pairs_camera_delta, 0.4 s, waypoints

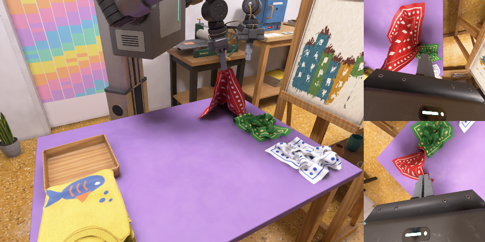R 167 -217 904, 26 82 51, 1 53 -85, 2. L 294 -282 1013, 0 96 28, 100 0 2, 0. Base. Camera 1335, 0 -85 -52

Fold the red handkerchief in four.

R: position x=+10 y=-14 z=-63 rotation rx=-0.1 ry=-9.0 rz=-5.5 grip=+3 | L: position x=-9 y=-26 z=-45 rotation rx=+0.3 ry=-8.8 rz=-5.4
